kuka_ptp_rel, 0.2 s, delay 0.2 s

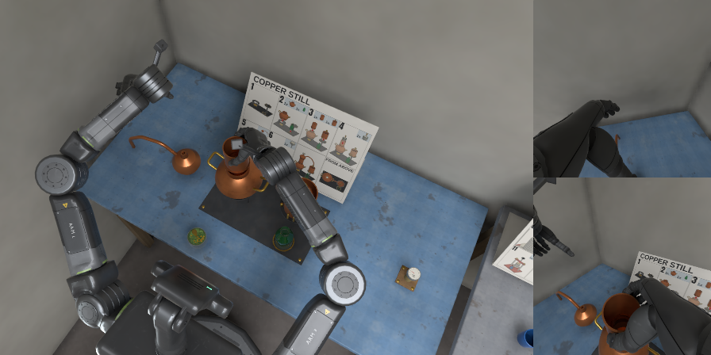R joints 124 10 -79 71 97 -58 58, 600 149 273, -22 57 -80, 94 34 -1, 62, tips 15 9 125, 21 85 125, 4 87 126, -13 82 121, -28 83 109. L joints 150 42 -116 67 -105 107 -59, 627 453 306, 38 5 -92, 23 -97 4, 96, tips 15 20 118, 21 -114 120, 4 -114 121, -13 -115 117, -28 -112 97. Torso joints 106. Base. Camera 146 -206 1294, 38 21 -90, 49 -87 0

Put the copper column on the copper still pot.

R: PTP_REL {A1 -0.90, A2 0.42, A3 -0.37, A4 1.32, A5 -1.08, A6 0.82, A7 0.80}
R: GRIP(47.2)
L: PTP_REL {A1 0.06, A2 0.07, A3 0.00, A4 0.10, A5 0.00, A6 0.03, A7 0.02}
